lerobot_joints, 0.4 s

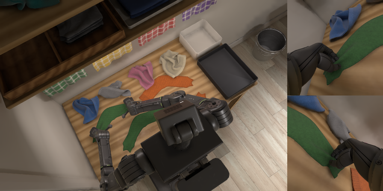R joints 41 -4 -83 52 4 -56 81, 512 74 814, 0 0 -100, 100 0 0, 11, tips 13 25 104, 18 48 106, 3 49 105, -11 45 102, -23 49 92. L joints 0 33 -21 88 -1 -54 61, 459 339 814, 0 0 -100, -87 -49 0, 11, tips 13 -27 105, 17 -50 105, 4 -51 105, -11 -46 103, -23 -49 92. Torso joints 885. Base. Camera -47 126 2288, 36 -11 -93, -52 -85 -10
{"right_j1.pos": 40.7, "right_j2.pos": -3.7, "right_j3.pos": -83.0, "right_j4.pos": 52.0, "right_j5.pos": 3.7, "right_j6.pos": -56.3, "right_j7.pos": 81.1, "right_grip.pos": 14, "right_thumb_x.pos": 13.0, "right_thumb_y.pos": 24.9, "right_thumb_z.pos": 104.2, "right_index_x.pos": 17.7, "right_index_y.pos": 47.7, "right_index_z.pos": 105.8, "right_middle_x.pos": 3.4, "right_middle_y.pos": 49.1, "right_middle_z.pos": 105.1, "right_ring_x.pos": -10.6, "right_ring_y.pos": 44.5, "right_ring_z.pos": 102.2, "right_little_x.pos": -23.3, "right_little_y.pos": 49.4, "right_little_z.pos": 92.1, "left_j1.pos": -0.2, "left_j2.pos": 32.9, "left_j3.pos": -21.2, "left_j4.pos": 88.0, "left_j5.pos": -1.3, "left_j6.pos": -54.1, "left_j7.pos": 60.7, "left_grip.pos": 13, "left_thumb_x.pos": 12.7, "left_thumb_y.pos": -27.1, "left_thumb_z.pos": 104.6, "left_index_x.pos": 17.5, "left_index_y.pos": -50.3, "left_index_z.pos": 105.3, "left_middle_x.pos": 3.6, "left_middle_y.pos": -50.6, "left_middle_z.pos": 104.8, "left_ring_x.pos": -10.5, "left_ring_y.pos": -45.7, "left_ring_z.pos": 102.6, "left_little_x.pos": -23.3, "left_little_y.pos": -49.1, "left_little_z.pos": 92.1, "t1.pos": 884.8, "forward.pos": 0.0, "left.pos": 0.0, "turn_left.pos": 0.0}

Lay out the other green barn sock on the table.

{"right_j1.pos": 40.7, "right_j2.pos": -3.9, "right_j3.pos": -83.0, "right_j4.pos": 51.6, "right_j5.pos": 3.8, "right_j6.pos": -56.1, "right_j7.pos": 81.0, "right_grip.pos": 0, "right_thumb_x.pos": 12.2, "right_thumb_y.pos": 31.7, "right_thumb_z.pos": 104.4, "right_index_x.pos": 17.7, "right_index_y.pos": 39.5, "right_index_z.pos": 104.8, "right_middle_x.pos": 3.4, "right_middle_y.pos": 41.2, "right_middle_z.pos": 105.2, "right_ring_x.pos": -10.7, "right_ring_y.pos": 37.8, "right_ring_z.pos": 102.2, "right_little_x.pos": -23.1, "right_little_y.pos": 40.2, "right_little_z.pos": 91.7, "left_j1.pos": -0.1, "left_j2.pos": 32.9, "left_j3.pos": -21.2, "left_j4.pos": 87.8, "left_j5.pos": -1.3, "left_j6.pos": -54.0, "left_j7.pos": 60.7, "left_grip.pos": 0, "left_thumb_x.pos": 12.7, "left_thumb_y.pos": -35.6, "left_thumb_z.pos": 104.7, "left_index_x.pos": 17.5, "left_index_y.pos": -42.3, "left_index_z.pos": 105.5, "left_middle_x.pos": 3.6, "left_middle_y.pos": -42.8, "left_middle_z.pos": 105.4, "left_ring_x.pos": -10.6, "left_ring_y.pos": -38.4, "left_ring_z.pos": 102.2, "left_little_x.pos": -23.5, "left_little_y.pos": -40.4, "left_little_z.pos": 92.2, "t1.pos": 884.5, "forward.pos": 0.0, "left.pos": 0.0, "turn_left.pos": 0.0}
